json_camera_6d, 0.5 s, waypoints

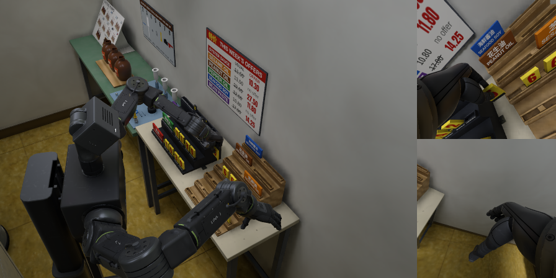R 153 254 1120, -1 74 67, 98 -12 14, 81, tips 13 -10 103, 18 89 104, 3 90 105, -11 90 102, -24 88 86. L 34 51 1687, 1 74 68, -85 36 -38, 0, tips 13 -30 105, 13 -47 106, 6 -37 59, -8 -34 53, -18 -33 47. Base. Camera 1344, 0 -74 -67
{"right": {"position": [0.153, 0.254, 1.120], "rotation": [-0.186, -0.660, 0.728, 0.982, -0.120, 0.142], "gripper": 0.081, "thumb": [0.013, -0.010, 0.103], "index": [0.018, 0.089, 0.104], "middle": [0.003, 0.090, 0.105], "ring": [-0.011, 0.090, 0.102], "little": [-0.024, 0.088, 0.086]}, "left": {"position": [0.034, 0.051, 1.687], "rotation": [0.520, 0.574, -0.632, -0.854, 0.355, -0.381], "gripper": 0.000, "thumb": [0.013, -0.030, 0.105], "index": [0.013, -0.047, 0.106], "middle": [0.006, -0.037, 0.059], "ring": [-0.008, -0.034, 0.053], "little": [-0.018, -0.033, 0.047]}, "base": [0.000, 0.000, 0.000]}

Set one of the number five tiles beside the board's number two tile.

{"right": {"position": [0.152, 0.253, 1.121], "rotation": [-0.186, -0.660, 0.728, 0.983, -0.120, 0.142], "gripper": 0.081, "thumb": [0.013, -0.010, 0.103], "index": [0.018, 0.089, 0.104], "middle": [0.003, 0.090, 0.105], "ring": [-0.011, 0.090, 0.102], "little": [-0.024, 0.088, 0.086]}, "left": {"position": [-0.015, -0.021, 1.749], "rotation": [0.532, 0.571, -0.625, -0.847, 0.368, -0.384], "gripper": 0.000, "thumb": [0.013, -0.036, 0.103], "index": [0.014, -0.041, 0.104], "middle": [0.006, -0.037, 0.059], "ring": [-0.008, -0.034, 0.052], "little": [-0.018, -0.033, 0.048]}, "base": [0.000, 0.000, 0.000]}
